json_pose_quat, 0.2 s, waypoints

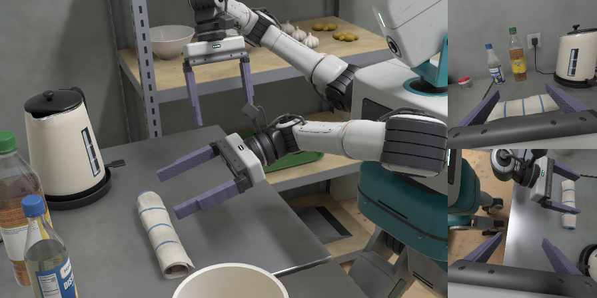R 360 -302 141, 8 33 -94, 97 -23 0, 110. L 569 -155 98, 94 -21 -26, -22 -97 0, 126. Base. Camera 913 643 651, -44 -76 -48, -85 52 -5
{"right": {"position": [0.360, -0.302, 0.141], "rotation": [0.109, -0.772, -0.611, -0.135], "gripper": 0.110}, "left": {"position": [0.569, -0.155, 0.098], "rotation": [0.067, 0.789, -0.090, 0.604], "gripper": 0.126}, "base": [0.000, 0.000, 0.000]}

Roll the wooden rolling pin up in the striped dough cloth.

{"done": true}
